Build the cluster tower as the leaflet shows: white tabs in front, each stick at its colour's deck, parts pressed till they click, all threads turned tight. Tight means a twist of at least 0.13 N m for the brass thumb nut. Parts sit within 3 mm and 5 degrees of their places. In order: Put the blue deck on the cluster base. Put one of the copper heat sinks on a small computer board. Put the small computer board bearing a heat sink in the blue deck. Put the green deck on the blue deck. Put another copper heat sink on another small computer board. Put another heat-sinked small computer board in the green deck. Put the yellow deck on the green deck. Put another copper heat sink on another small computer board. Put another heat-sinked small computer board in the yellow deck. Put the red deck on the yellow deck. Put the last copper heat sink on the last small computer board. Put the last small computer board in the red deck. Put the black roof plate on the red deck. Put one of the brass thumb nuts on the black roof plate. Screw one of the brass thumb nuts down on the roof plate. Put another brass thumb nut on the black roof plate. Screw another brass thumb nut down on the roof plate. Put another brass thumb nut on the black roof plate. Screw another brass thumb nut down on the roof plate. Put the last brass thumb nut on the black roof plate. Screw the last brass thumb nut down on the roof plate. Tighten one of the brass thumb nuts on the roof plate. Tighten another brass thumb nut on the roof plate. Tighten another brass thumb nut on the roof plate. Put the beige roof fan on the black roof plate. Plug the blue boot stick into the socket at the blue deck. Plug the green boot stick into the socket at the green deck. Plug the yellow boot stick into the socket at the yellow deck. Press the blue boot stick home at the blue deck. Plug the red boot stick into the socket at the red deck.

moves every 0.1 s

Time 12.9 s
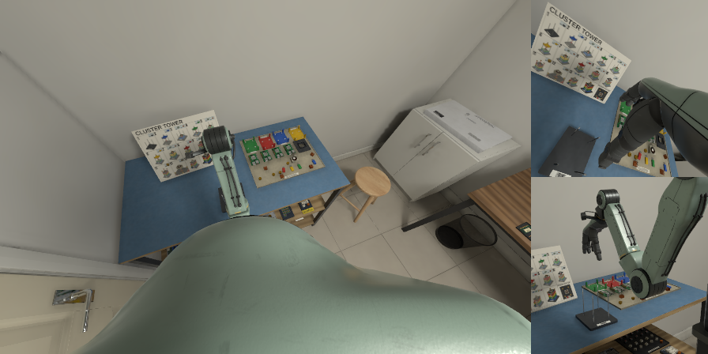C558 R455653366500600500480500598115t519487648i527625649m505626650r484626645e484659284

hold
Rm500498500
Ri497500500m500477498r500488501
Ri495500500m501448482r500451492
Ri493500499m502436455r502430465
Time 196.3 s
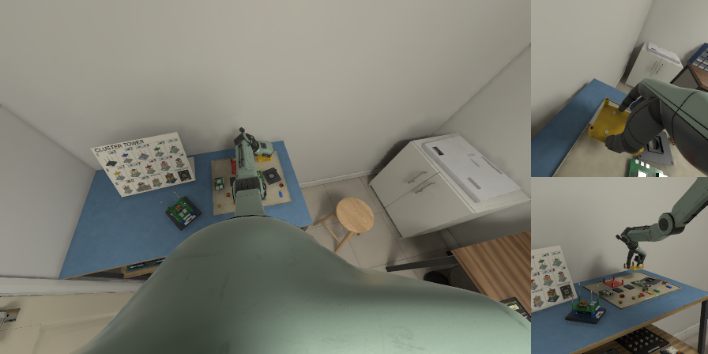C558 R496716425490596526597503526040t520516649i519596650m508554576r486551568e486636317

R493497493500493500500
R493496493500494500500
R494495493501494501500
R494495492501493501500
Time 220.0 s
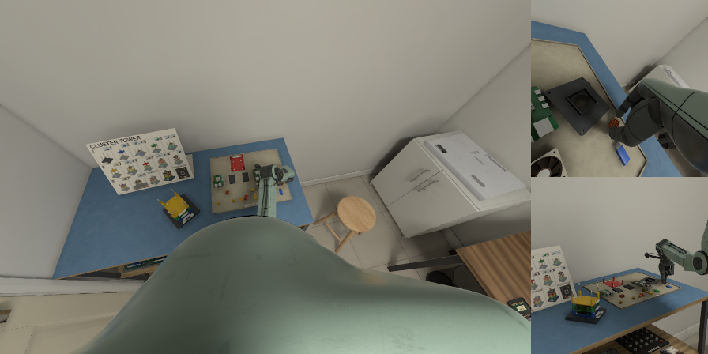C558 R523724380500600499575500566012t520534649i521578650m508552590r487549580e499664270

R500506499
R500502499
hold
Rt500502500i500498500
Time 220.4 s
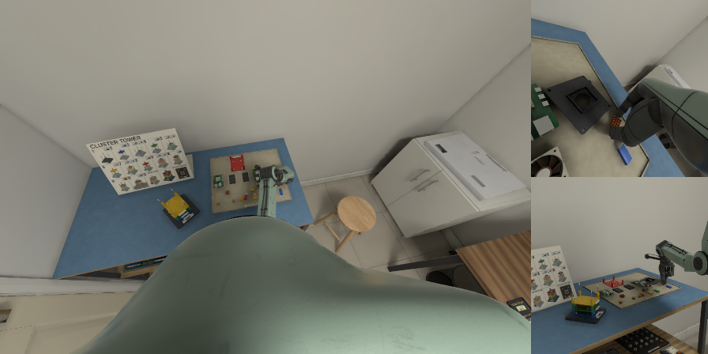C558 R523725379500600500575500566012t520534649i521578650m508552590r487549580e499664270

Rt500506500i500494500
hold
Rt500505500i501494500
Rt500503499i501496499
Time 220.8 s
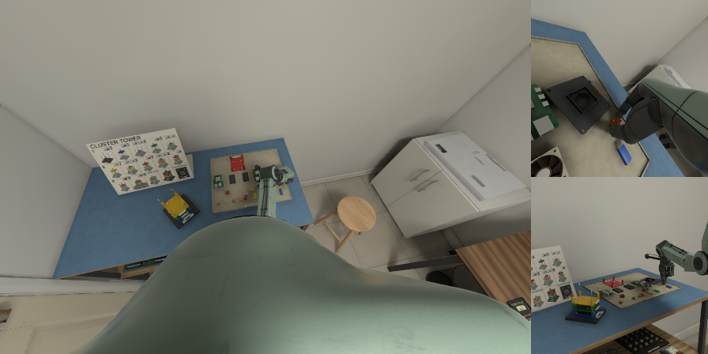C558 R523725380500600500575500566006t520538649i521574651m508552590r487549580e499664270

Rt501508497i502491497m500500497r500500497
Rt501514496i502486495m500499496r500500496
Rt501516495i502485495
Rm500500496r500500497
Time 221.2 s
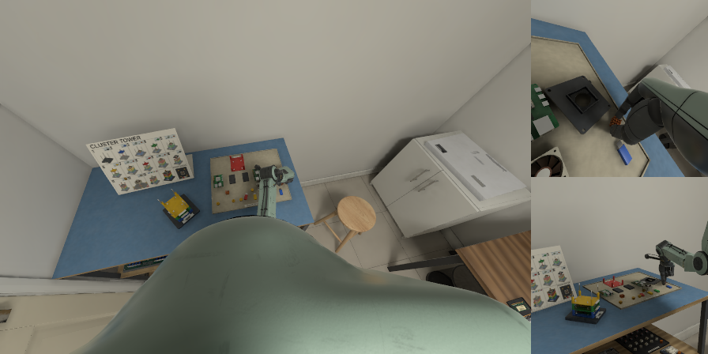C558 R523725379500600500575500566004t519539648i521572650m508552586r487549576e499664270

Rm500500496r500500497
Rt502515496m500500496r500500497
Ri502485495m500500496r500501497
Rm500500496r500501497
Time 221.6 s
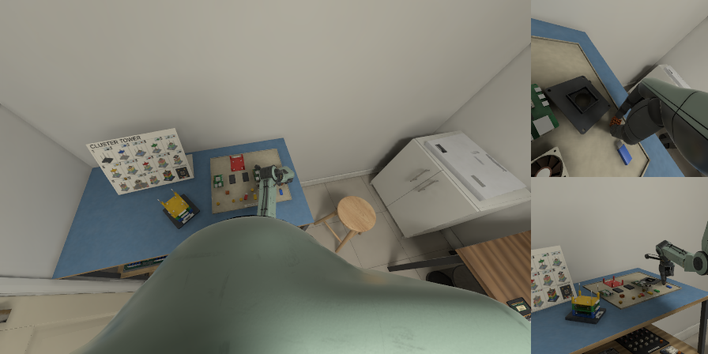C558 R523725379500600500575500566004t519539648i521572650m508552581r487549572e499664270

R500498500t503518494i503482494m500500496r500501497
R499487501t504528490i505473489m500501497r500501497
R497475502t504529489i505472488
R488468506500502500500t504530489i505471488m500502498r500501498
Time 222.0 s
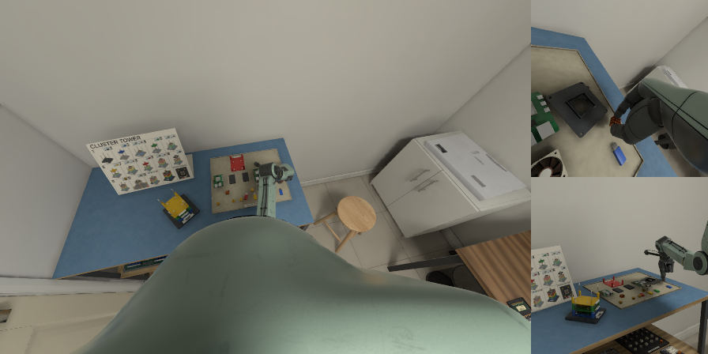C558 R522718380500600500575500566003t519540648i525572650m508553577r487550569e499664271

R478467510i502470487r500501498
R472474514500496500500
R471484515499488500500
R475493513499484500500
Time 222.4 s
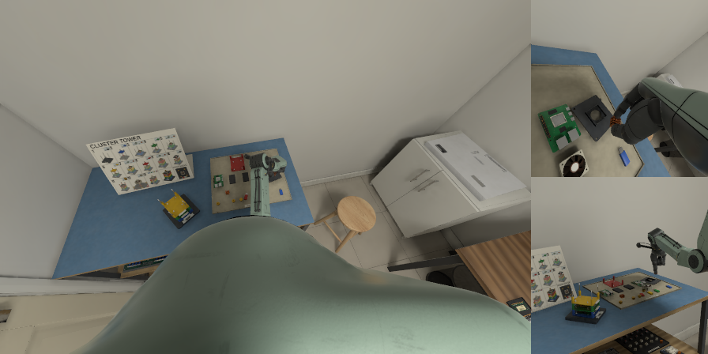C558 R511708386501600500568500573004t517540648i525572650m508554576r487551567e497663275

R479498511500482500500t507529489
R482501509500482501500
R484503507500482501500t509529489
R486504507500482500500
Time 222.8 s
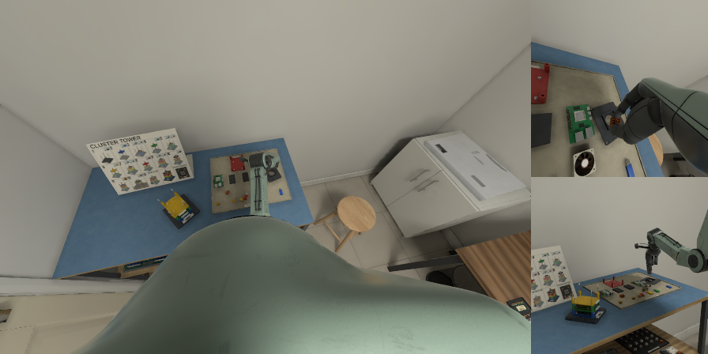C558 R503709390501600499546500589004t518540648i525572650m508554576r487551567e496663276

R487505507500482500500
R487505507501482501500
R488506506501482501500
R488506505500483501500
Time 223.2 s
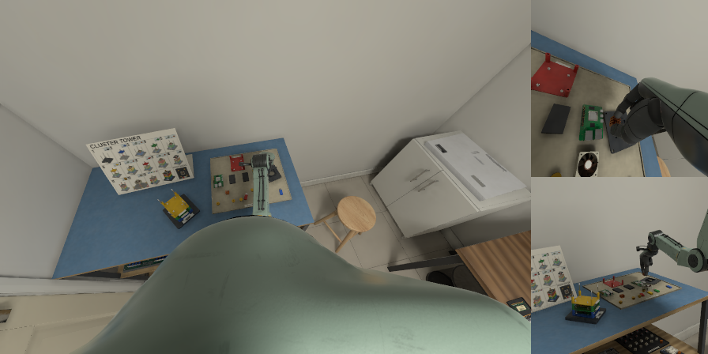C558 R498711392501600500523500597004t519540648i525572650m508554576r487551567e497663277

R488505506500483501500t509530488
R488505507500482500500
R487505507501482500500
R487506506500482501500
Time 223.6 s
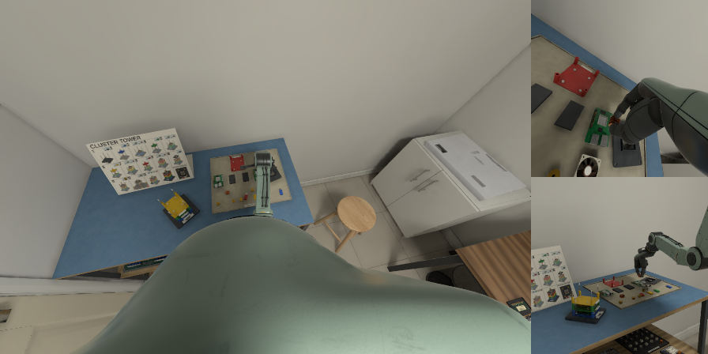C558 R491714395501600500492500600004t522540648i525572651m508554576r487551567e497662280

R488506505500483501500
R491509505500486501500
R493514504500489500500
R496510502500494500500
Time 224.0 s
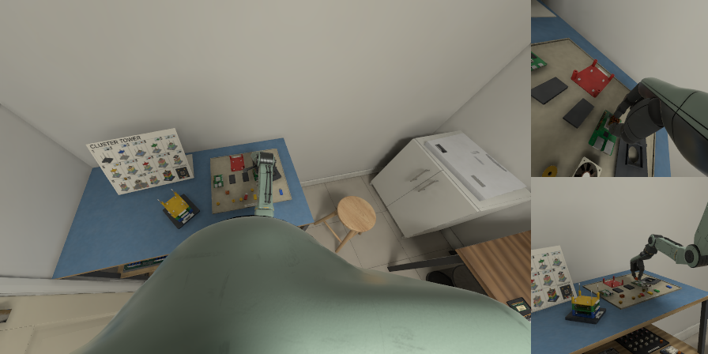C558 R487719397501600499473501596004t523540649i525572651m508554576r487551567e498660284

hold
hold
hold
hold
hold
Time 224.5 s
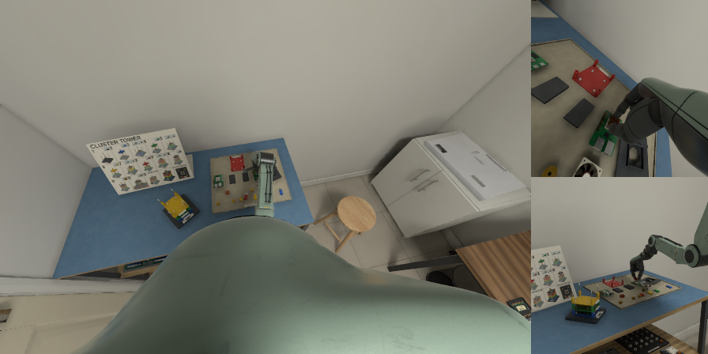C558 R487718398501600500472501596004t523540649i525572651m508554576r487551567e498660284

hold
hold
hold
R500505499503503498500
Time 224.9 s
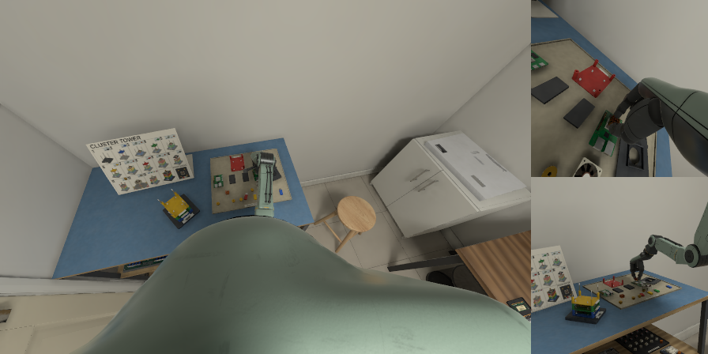C558 R488719398501600500473500596004t523540649i525572651m508554576r487551567e498660284

R501509499505506497500
R500509499504505498500
R500506499t507529488
R500504500
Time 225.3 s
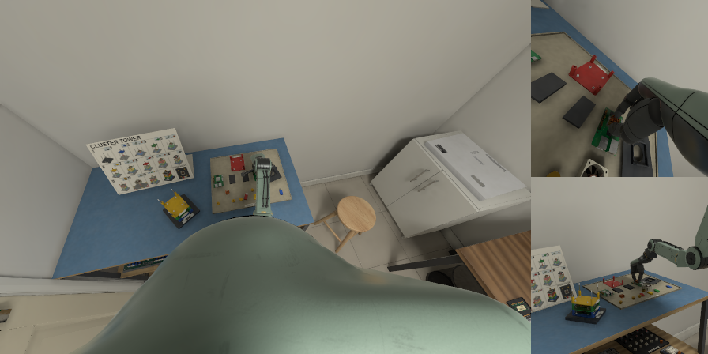C558 R488722398504600505478496598004t523540648i525572651m508554576r487551567e497661281

hold
hold
R500507500499500499500
R500512500498500499500
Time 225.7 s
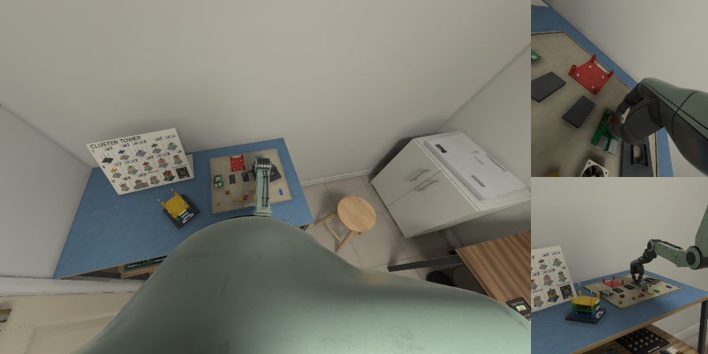C558 R488723398505600504478497598004t524540648i525572650m508554576r487551567e497661282

R500515500497500499500
R500519500496500499500
R500519499t499529489
R500516498
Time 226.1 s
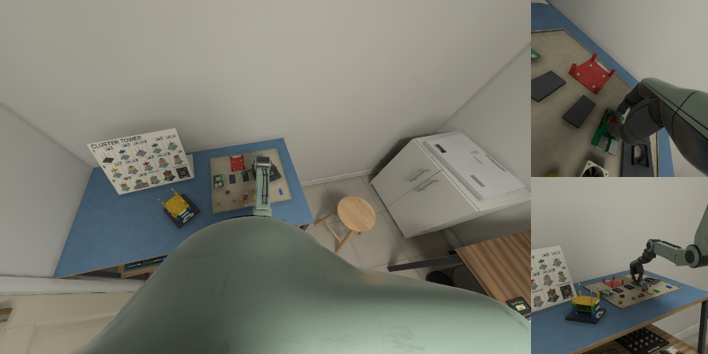C558 R487723400505600502478499598005t523539648i525571650m508554576r487551567e497660285

R501508497500500500500
R501500497502500501500t500523492i501478491
R501498498502500500500t500508498i500492497
Rt501499500i500499500
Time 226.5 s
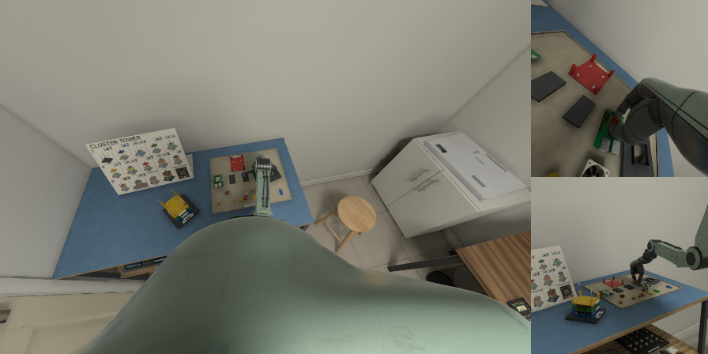C558 R488723397504600505478496598006t521538649i524572650m508554576r487551567e497661280

Rt502499500i501500500
Ri501500500
Rt501500500i500500499
Rt501498499i500502499
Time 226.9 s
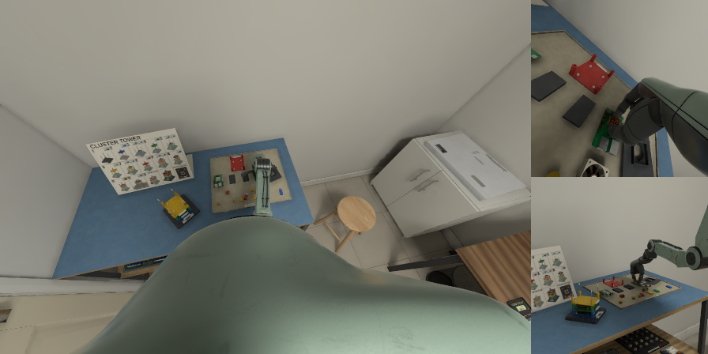C558 R488723397504600505478496598009t523536649i525573650m508554576r487551567e497661280

Rt500495500i499506500m500499504r500499504
Rt498495500i497506500m500498508r500499506
Rt497498500i496504500m500498509r500499507
Rt497501500m500500508r500499507
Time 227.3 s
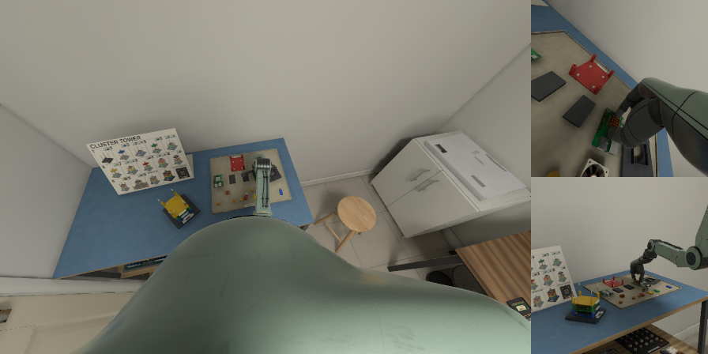C558 R488722398504600505478496598015t521532648i521579650m508552584r487550574e497661281

Rm500500506r500499506
Rm500500503r500499504
Rm500500502r500499502
hold
R500498500t500497500i499502500r500500501
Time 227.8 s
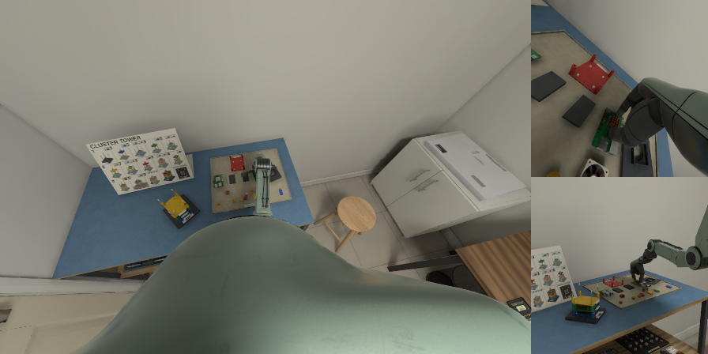C558 R488722397504600505478496598014t520533649i521579650m508552589r487548579e497661281

R500490500500502500500t500494500i499506500
R500482500501506500500t500493500i499507500
R499484499502512501500t500495500
R499491499502516501500
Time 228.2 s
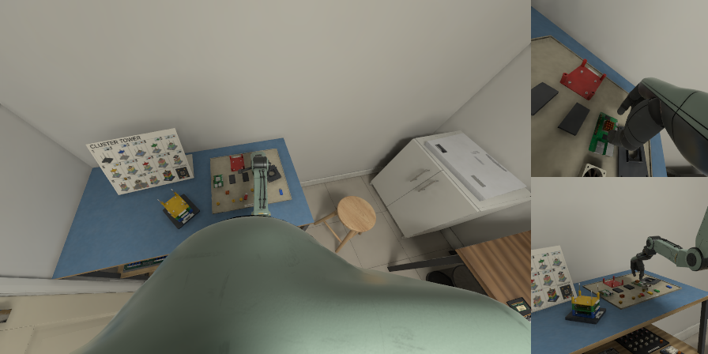C558 R488716397504600506491494599025t520526649i520587650m508552589r487549580e496662279

R499496499501518500500
R498496500502519500500
R498496500502519500500
R498496500502519499500
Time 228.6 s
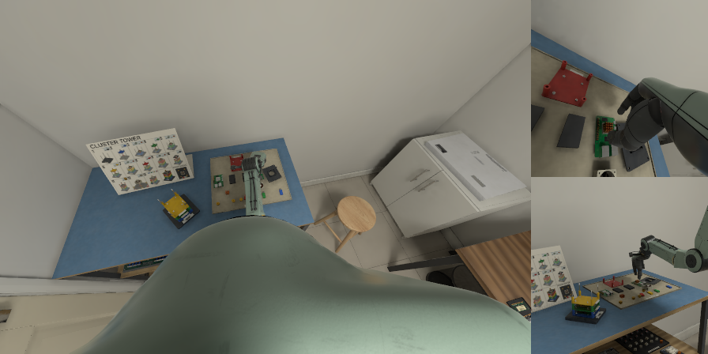C558 R487715397505600507517492598025t520526649i520587650m508552589r487549580e494662277

R498497500502519499500
R498498500502519500500
R497498499502519500500
R496499499502519500500
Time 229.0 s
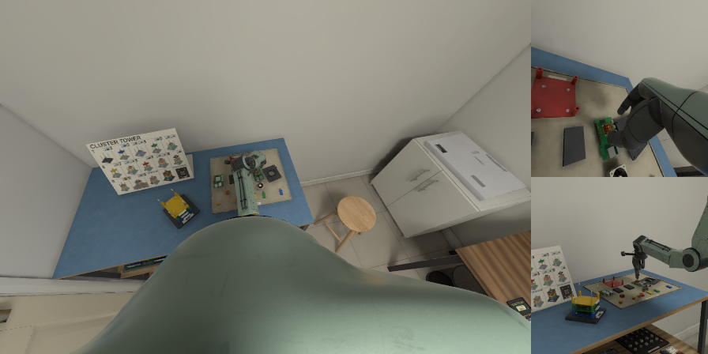C558 R486714397508599509548489587025t520526649i520587650m508552589r487549580e490662279

R496501499502519500500
R497502500502519500500
R498503500502519500500
R498503500502519500500
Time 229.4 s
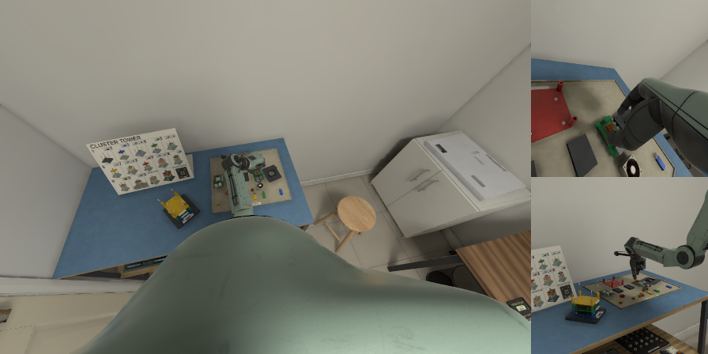C558 R485714397510599510568486572025t520525649i520587650m508552589r487549580e486659284

R498504500502519500500
R498504500501519500500
R499504499501519500500
R499503500502518500500
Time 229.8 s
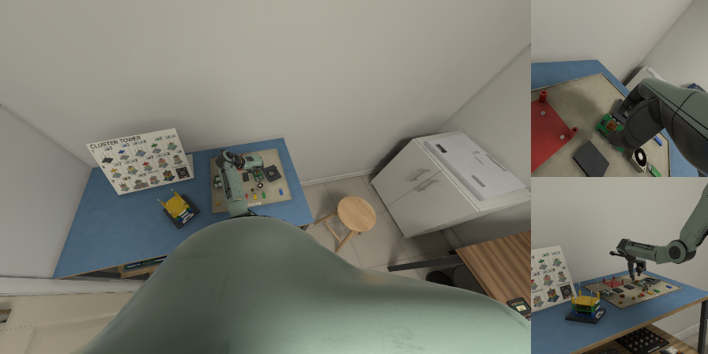C558 R485716397513599509588484545025t520525649i520587650m508552589r487549580e481655292

R499504500502518500500
R499504500501517500500
R499502500500510500500
hold
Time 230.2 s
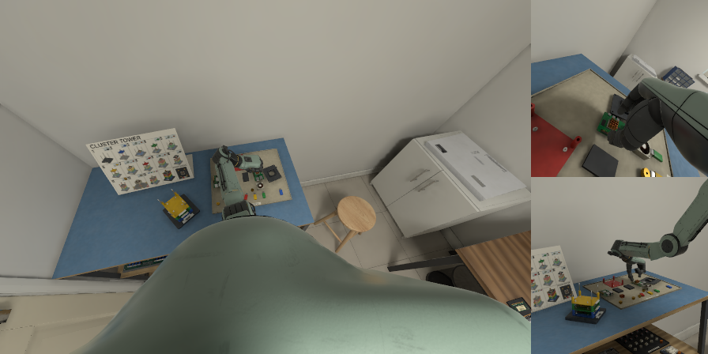C558 R485718397515599509595484527025t520525649i520587650m508552589r487549580e477649300

R500500500500500500500
hold
hold
R500500500
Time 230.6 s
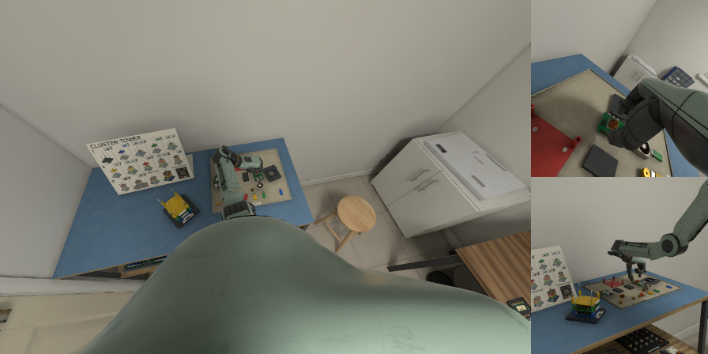C558 R485718397515599509595483527025t520525649i520587650m508552589r487549580e477649300

hold
hold
R501506499500499500500
R501512498500498500500
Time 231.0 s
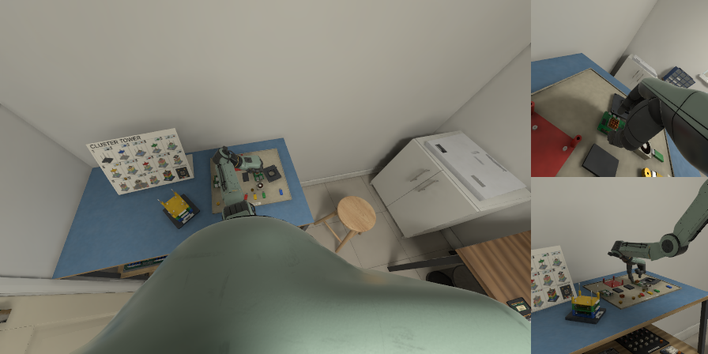C558 R485719396515599509595483528025t520525649i520587650m508552589r487549580e477649300

R501514499
R500511500
R500506500
hold
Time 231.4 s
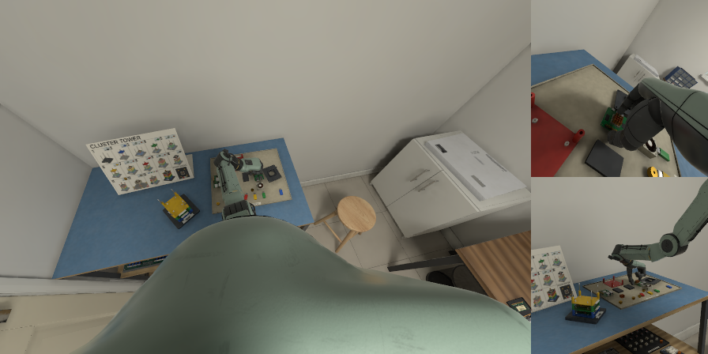C558 R485723396515599509594483529025t520525649i520587650m508552589r487549580e477649300

hold
Rt500504500i500497500
Rt500505500i500495500
Rt500505500
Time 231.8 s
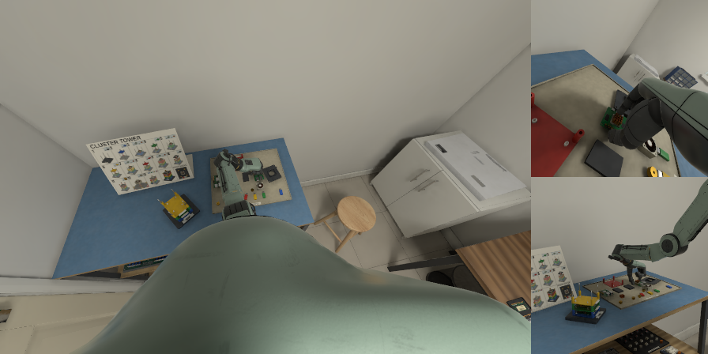C558 R485723396514599509594484529021t520528649i520584650m508552589r487549580e477649300

Rt500504500i500495500
Rt500502500i500497500
Rt500508498i501492498m500500498r500500498
Rt501515496i502485496m500499496r500500496
Rt502518495i503482495
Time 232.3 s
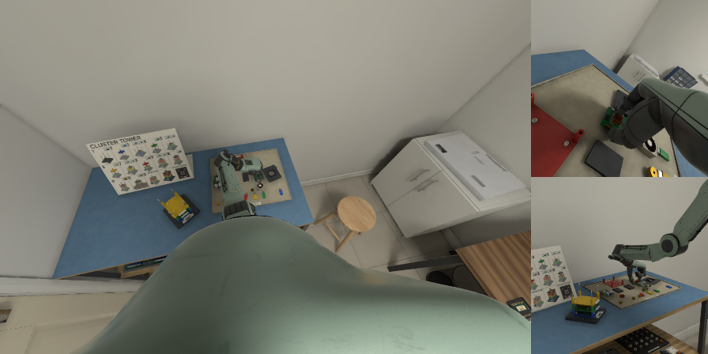C558 R485723396514599509594484529017t520530648i520582650m508552587r487549577e477649300

R500500500t502518495m500500496r500500496
Rt502519495i503482495m500500496r500500497
Rm500500496r500500497
Rm500500496r500501497
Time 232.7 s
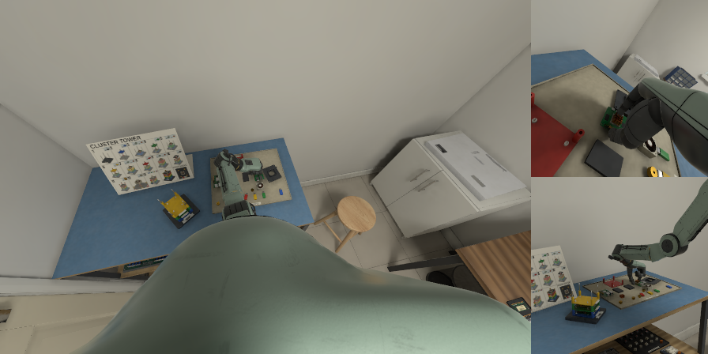C558 R485723396514599509594484529017t520531648i520581650m509552582r487549573e477649300

Rm500500496r500501497
Rm500500496r500501497
Rm500501497r500501497
hold
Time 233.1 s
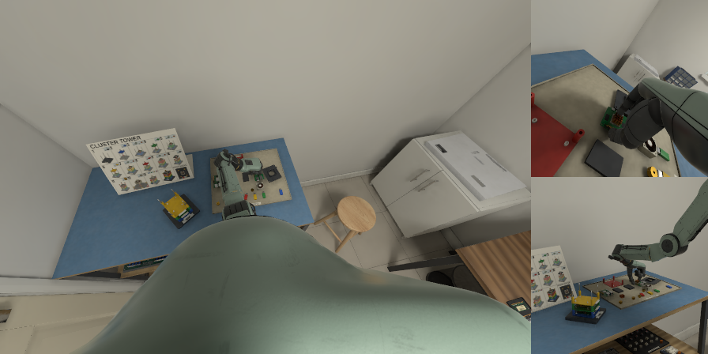C558 R485723396514599509594484529017t520531648i520581650m509553577r487550569e477649300

Rm500502499r500501498
Rm500501499r500501499
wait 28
Rt502519495
hold
Rt503519495
hold
hold
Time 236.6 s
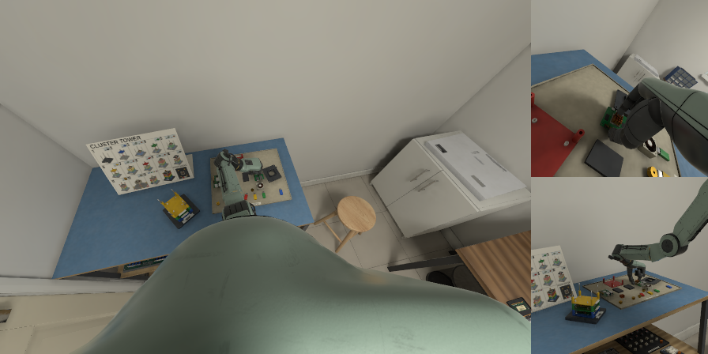C558 R485723396514599509594484529018t520531648i520581650m509554576r487551568e477649300

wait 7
Rt502519495
hold
hold
R500487500
R498475499500499500500
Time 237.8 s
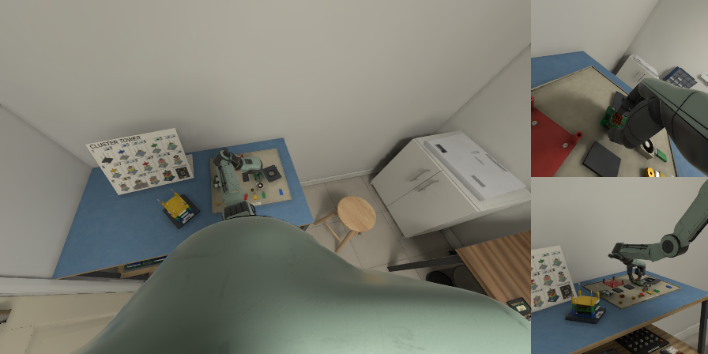C558 R485719396514599509594484529018t521531648i520581650m509554576r487551568e478649299

R490469494499497500500
R480470487499495500500
R469473482500492499500
R462477478500490499500
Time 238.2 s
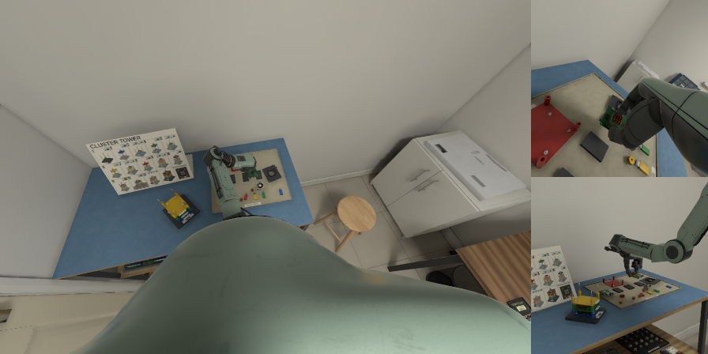C558 R475707390514599510591483538018t521531648i520581650m509554576r487551568e477654292

R459478476499490499500
R459478476499490500500
R459479476499489500500t501519495
R460479476499489500500
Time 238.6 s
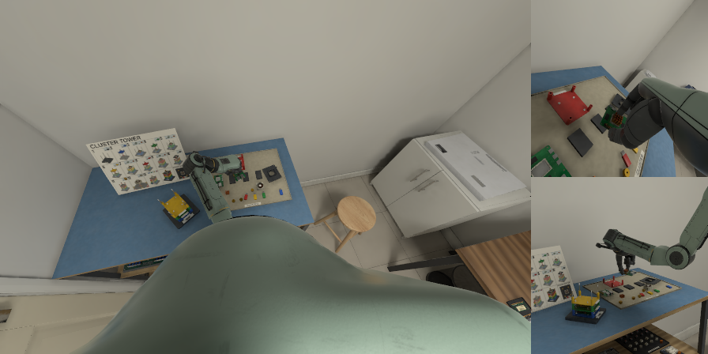C558 R457697380512599512584483552018t520531648i520581650m509554576r487551568e473657283

R459478476499490500500
R459478477499490500500
R459478476499489499500
R459478476499489499500
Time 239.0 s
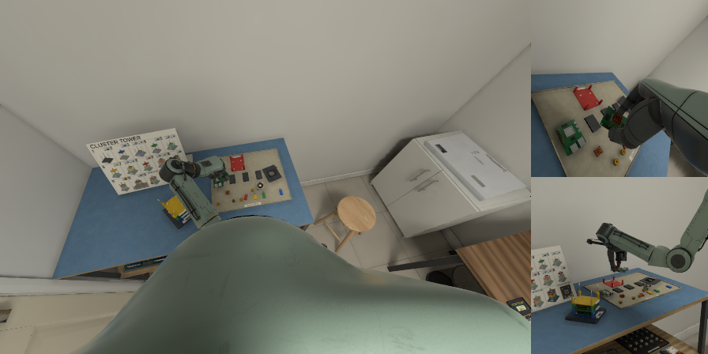C558 R439687369511598513574483565018t520531648i520581650m509554576r487551568e469658277

R459479476499490500500
R458481476499491500500
R457484475499492500500
R456486475500493500500
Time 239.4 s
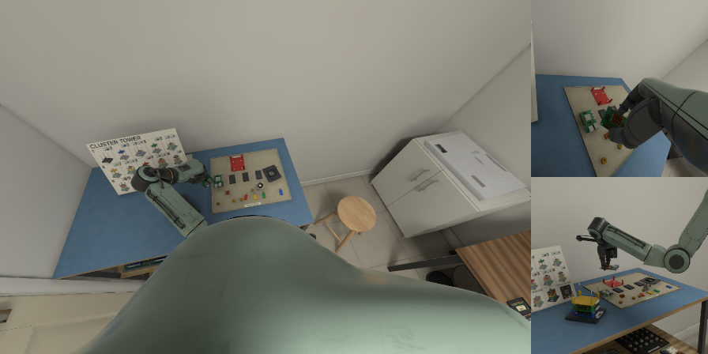C558 R420680358510598514565483574018t520531648i520581650m509554576r487551568e462657274

R456491475499494500500
R455496475499496500500
R456503475499499500500
R456509475499501500500
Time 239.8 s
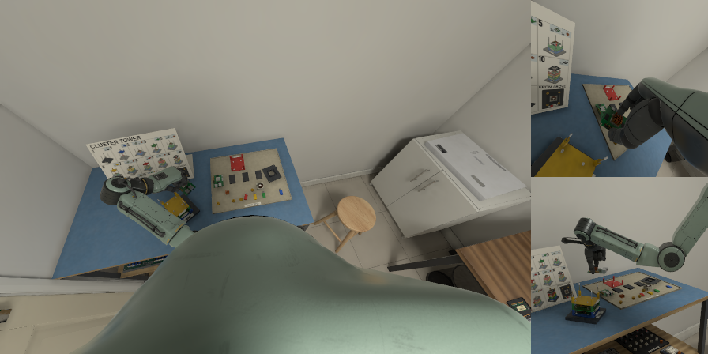C558 R401679347510598514562483577018t520531648i520581650m509554576r487551568e452653272

R457512475499503501500
R459514476499504501500
R468515481499503500500
R478514487499502500500
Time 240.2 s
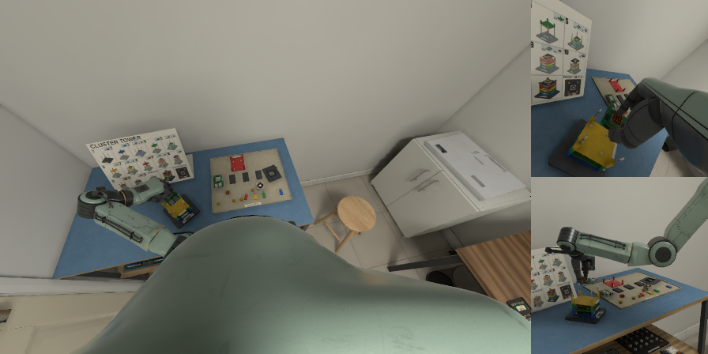C558 R385686338511598513566483573018t520531648i520581650m509554576r487551568e441646270

R489508494
R497502499500500501500
hold
hold
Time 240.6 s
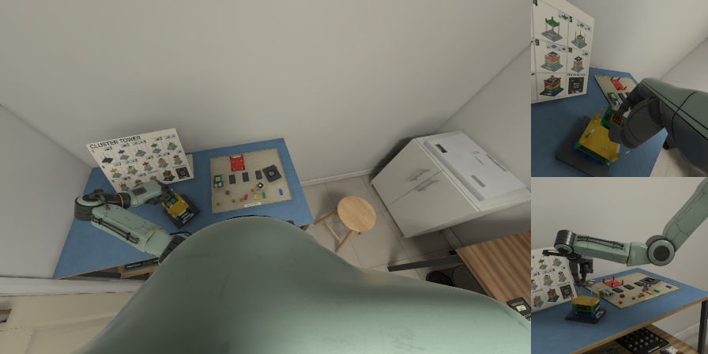C558 R383687337511599513566483573018t520531648i520581650m509554576r487551568e438645270

hold
hold
hold
hold
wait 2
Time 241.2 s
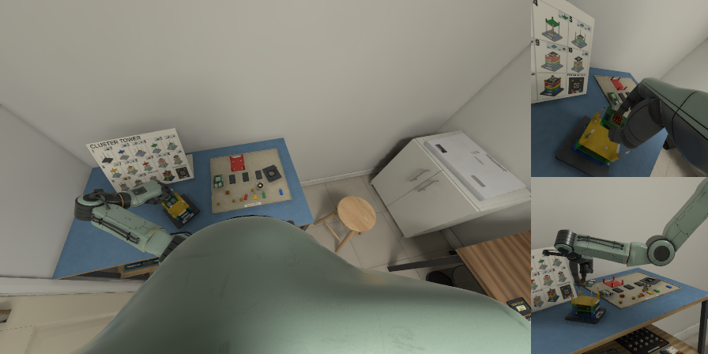C558 R383687337511599513566483573018t520531648i520581650m509554576r487551568e438645270

hold
hold
hold
hold
hold
Rt502519495
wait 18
R500510500498500501500
R501522500497500502500
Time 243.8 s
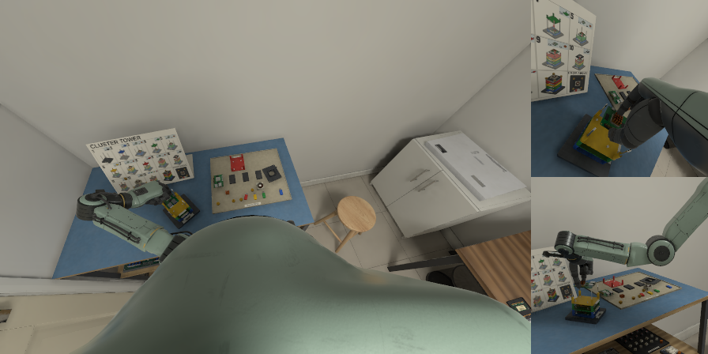C558 R383690337510599511566485574018t520531648i520581650m509554576r487551568e439645270

R501529501
R500531501
R500527499
R500521499
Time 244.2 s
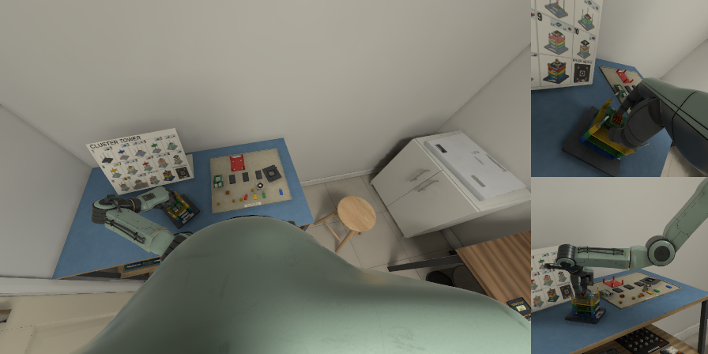C558 R383703337509599510566486574018t520531648i520581650m509554576r487551568e439645270

R500513500
R500507500
R500503500
hold
